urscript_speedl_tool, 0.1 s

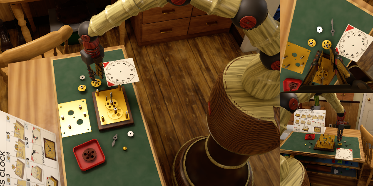R -175 1113 864, 1 100 -1, 76 0 66, 25. Base. Camera 1220, 2 82 57, 100 -3 0

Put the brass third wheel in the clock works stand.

speedl(in_tool([0.046, 0.007, 0.083, 0.00, 0.00, 0.00]), a=5)
rq_move(206)
set_base([0.000, 0.000, 0.00])
